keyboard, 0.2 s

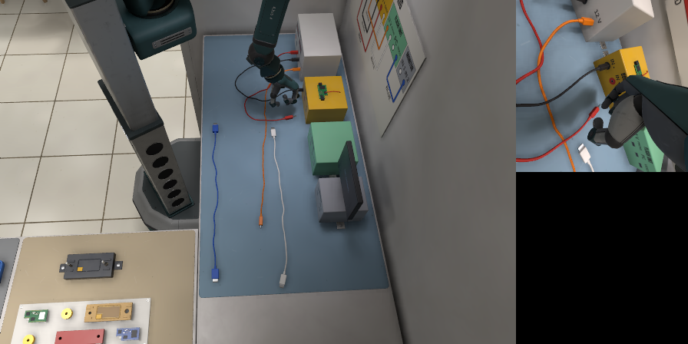R 98 1024 790, -10 93 -35, 91 23 34, 12, tips 17 28 107, 17 66 108, 7 44 74. Base. Camera 1076, 1 88 47, 100 -1 0

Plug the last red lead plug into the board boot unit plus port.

> a4 f2 w1 i7 e15 l6
